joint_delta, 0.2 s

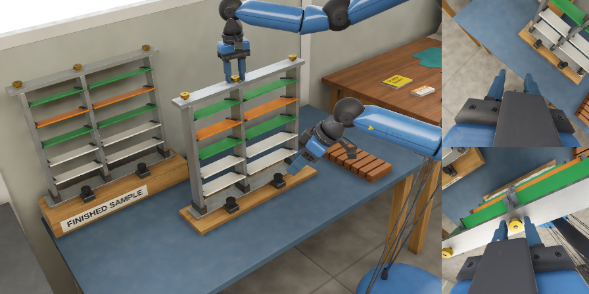R joints -18 58 43 0 -102 62, 696 -21 489, 0 0 -100, -70 -72 0, 37. L joints 3 -24 129 0 -69 -2, 414 231 362, 59 3 -81, 2 -100 -2, 42. Torso joints 839. Base. Camera 117 1239 1074, 39 -76 -52, -90 -42 -7

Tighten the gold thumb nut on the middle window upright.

R500500500500501240500 B500500500
